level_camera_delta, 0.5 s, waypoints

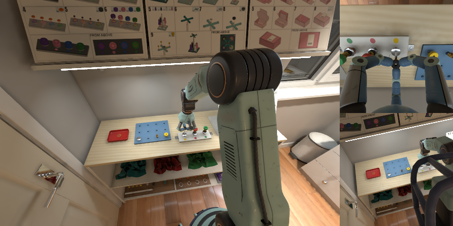R 95 580 496, 0 100 1, -93 -1 38, 15, tips 0 -17 132, 13 8 132, -13 7 132. Base. Head -25 42. Camera 666, 0 67 74, 100 0 0

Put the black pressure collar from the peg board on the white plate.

R500509500499500500485t500501500i498498498m501499500 B500501500
